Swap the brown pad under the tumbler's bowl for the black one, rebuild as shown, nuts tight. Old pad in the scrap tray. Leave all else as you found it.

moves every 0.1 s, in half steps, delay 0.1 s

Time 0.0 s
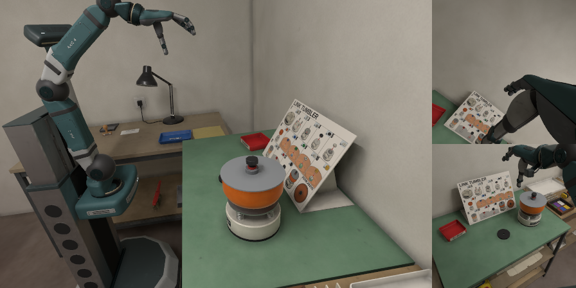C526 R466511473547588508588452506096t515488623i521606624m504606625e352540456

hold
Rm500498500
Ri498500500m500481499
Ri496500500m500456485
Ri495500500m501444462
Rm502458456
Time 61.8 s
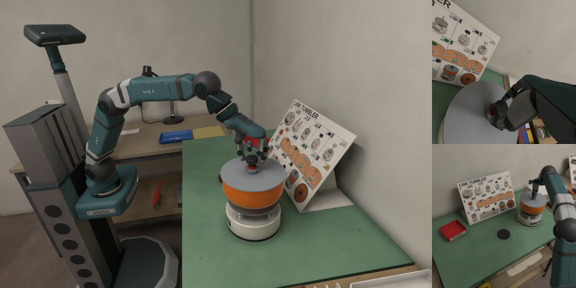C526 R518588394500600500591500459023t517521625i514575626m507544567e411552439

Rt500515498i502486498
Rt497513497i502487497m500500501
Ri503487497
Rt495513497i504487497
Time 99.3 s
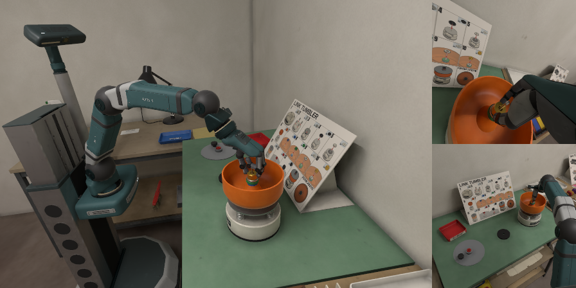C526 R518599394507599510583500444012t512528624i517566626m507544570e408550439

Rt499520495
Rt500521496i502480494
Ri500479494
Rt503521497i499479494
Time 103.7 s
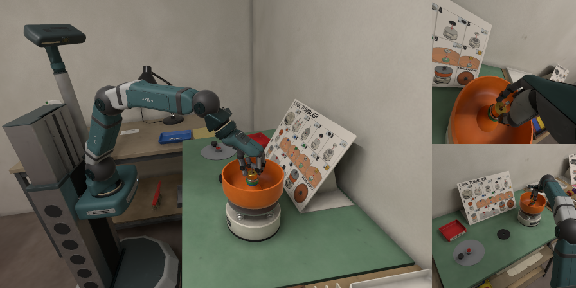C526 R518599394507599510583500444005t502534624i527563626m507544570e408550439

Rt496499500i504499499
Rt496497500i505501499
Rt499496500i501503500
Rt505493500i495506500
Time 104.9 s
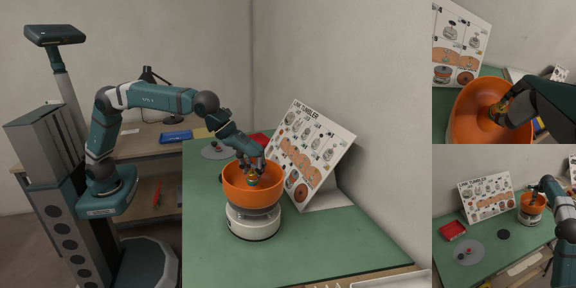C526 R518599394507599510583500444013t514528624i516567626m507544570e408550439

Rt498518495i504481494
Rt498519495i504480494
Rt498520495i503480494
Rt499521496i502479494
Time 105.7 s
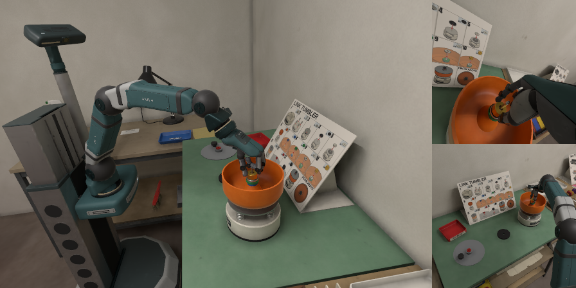C526 R518599394507599510583500444004t502534624i529561626m507544570e408550439

Rt495498500i504501499
Rt496496500i503502499
Rt502494500i498505500
Rt510492500i491508500
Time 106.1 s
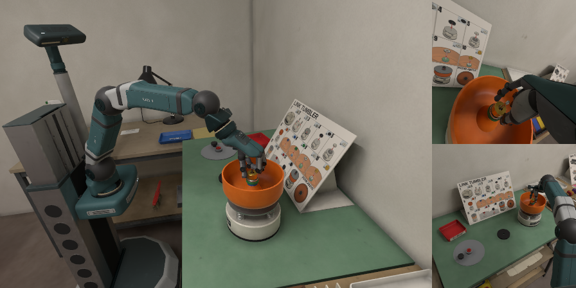C526 R518599394507599510583500444008t498531624i532563625m507544570e408550439

Rt516492500i486508500
Rt514495500i486504500
Rt509503499i492496499
Rt504513498i497486498
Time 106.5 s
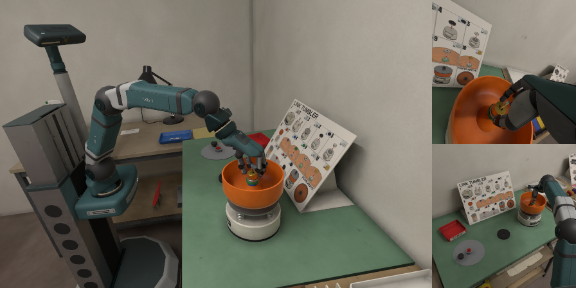C526 R518599394507599510583500444017t514525624i516570625m507544570e408550439

Rt502519496i501481496
Rt498518495i503481495
hold
Rt498518495i504481494
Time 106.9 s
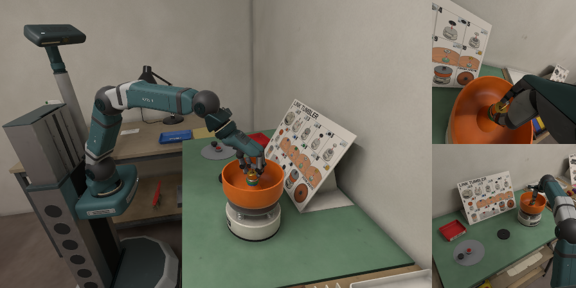C526 R518599394507599510583500444012t513528624i516567626m507544570e408550439

Rt498519495
Ri504480494
Rt499521496
Rt500521496i502479494
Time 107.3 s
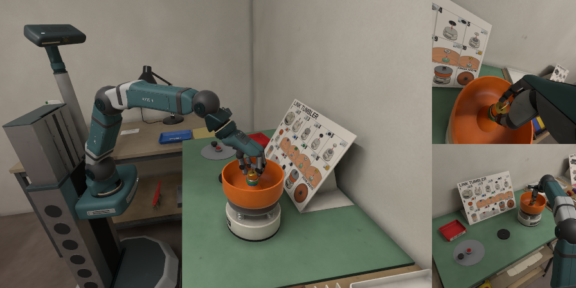C526 R518599394507599510583500444010t507530624i523565626m507544570e408550439

Rt502521497
Rt504521497i498479494
Rt496502500i504496499
Rt495499499i505499499
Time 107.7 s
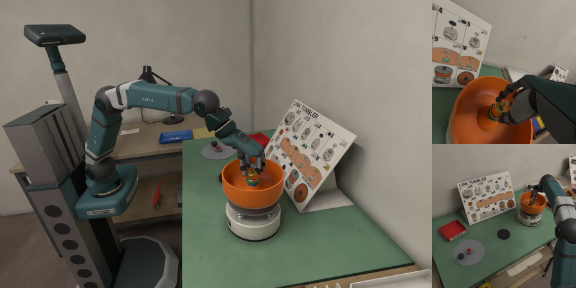C526 R518599394507599510583500444004t501534625i529562626m507544570e408550439

Rt496497500i504501500
Rt500496500i500504500
Rt507493500i494507500
Rt514492500i487508500
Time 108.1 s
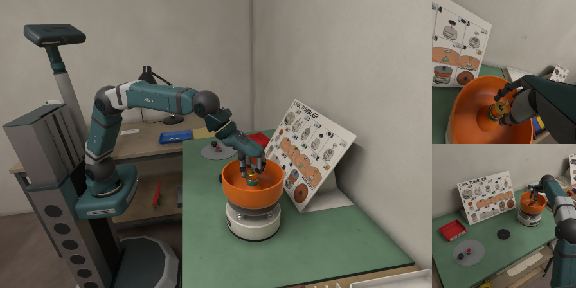C526 R518599394507599510583500444010t500530625i530565626m507544570e408550439

Rt516493500i485506500
Rt511499499i489500499
Rt506509498i496490498
Rt502518496i500482496
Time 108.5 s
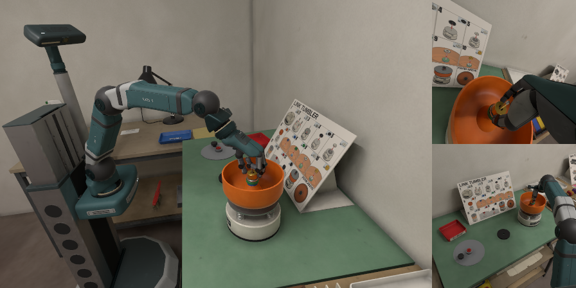C526 R518599394507599510583500444015t515526624i516568625m507544570e408550439

Rt502519496i502481496
Rt498517496i503481495
Rt497517495
Rt497518495i504481494
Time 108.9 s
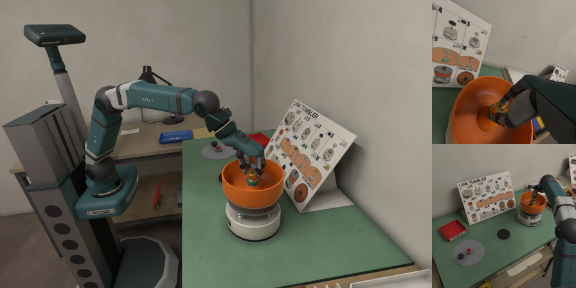C526 R518599394507599510583500444012t513528624i516567626m507544570e408550439

Rt498519495i504480494
Rt499520496i504480494
Rt500521496i503480494
Rt501521496i500479493
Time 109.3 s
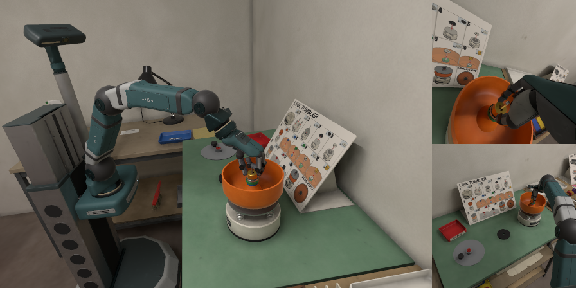C526 R518599394507599510583500444008t506531624i524564626m507544570e408550439

Rt503521496
Ri496480494
Rt497500501i504499500
Rt495497501i505501500
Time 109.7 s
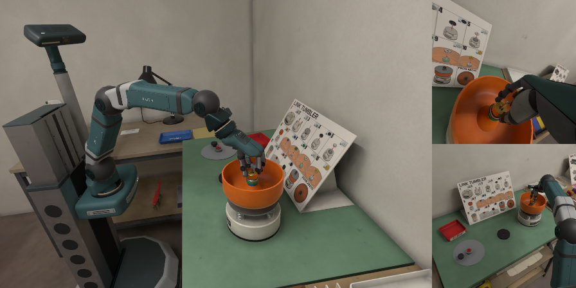C526 R518599394507599510583500444002t500535624i530560626m507544570e408550439

Rt498495500i502504499
Rt503493500i496506500
Rt511491500i489508500
Rt516492500i485507500
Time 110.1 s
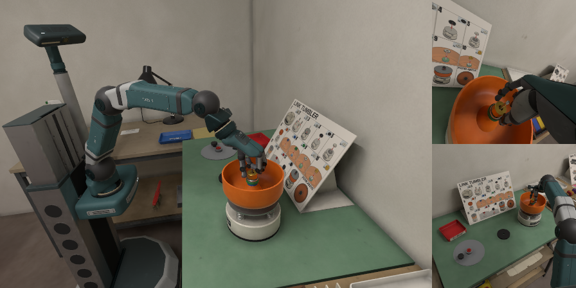C526 R518599394507599510583500444013t502528625i528567626m507544570e408550439

Rt514496500i488503500
Rt508505499i493494499
Rt504515497i499485497
Rt502520495i502480495
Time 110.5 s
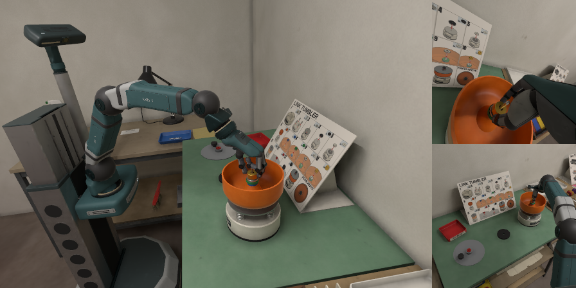C526 R518599394507599510583500444014t515527624i515567625m507544570e408550439

Rt498518495i503481495
Rt497517495
Rt497518495i504481494
Rt498519495
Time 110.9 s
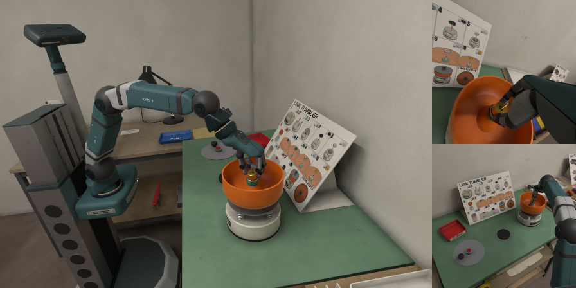C526 R518599394507599510583500444012t512528624i517566626m507544570e408550439

Rt499520495i504480494
Rt500521496i502480494
Rt501521496i501480494
Rt503521497i498480494
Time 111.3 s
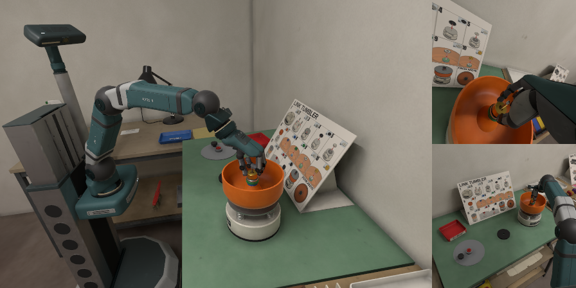C526 R518599394507599510583500444007t504532624i525564626m507544570e408550439

Ri497480494
Rt497501500i504497499
Rt496498500i505500499
Rt496496500i504502499
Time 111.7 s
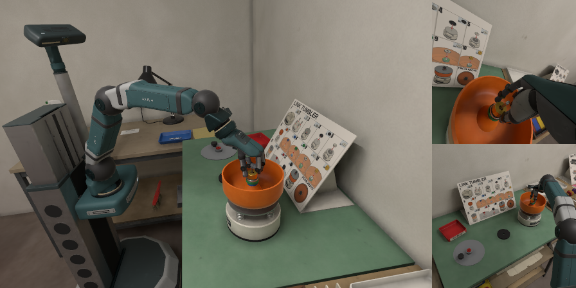C526 R518599394507599510583500444004t499534624i531561626m507544570e408550439

Rt501494500i499505500
Rt508492500i492508500
Rt515492500i486508500
Rt515494500i485505500
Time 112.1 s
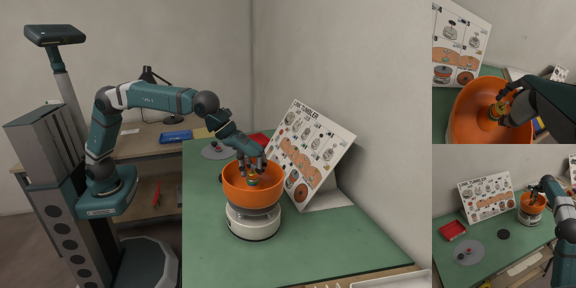C526 R518599394507599510583500444015t506526625i525569626m507544570e408550439

Rt510501499i491498499
Rt505511498i497488498
Rt502519496i501481496
Rt498518496i503480496
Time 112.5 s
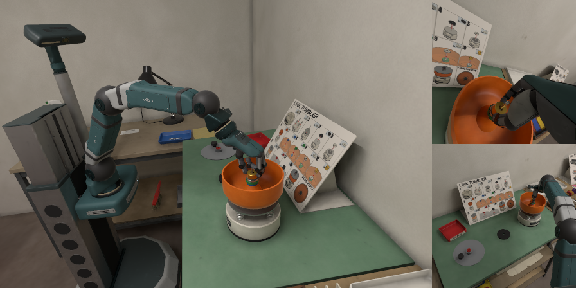C526 R518599394507599510583500444013t515528624i515567625m507544570e408550439

Ri503481495
Rt497518495
Rt498519495i503481494
Rt499520495i504480493
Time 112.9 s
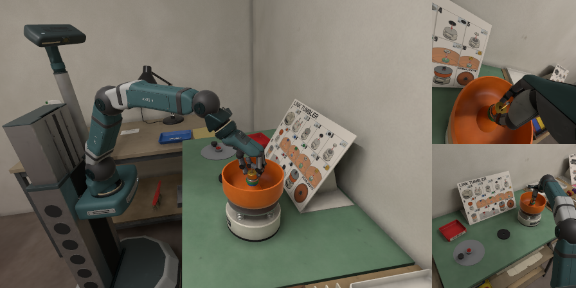C526 R518599394507599510583500444012t510528624i518566626m507544570e408550439

Rt500521496
Rt501521496i501479494
Rt503521496i500480494
Ri498479494
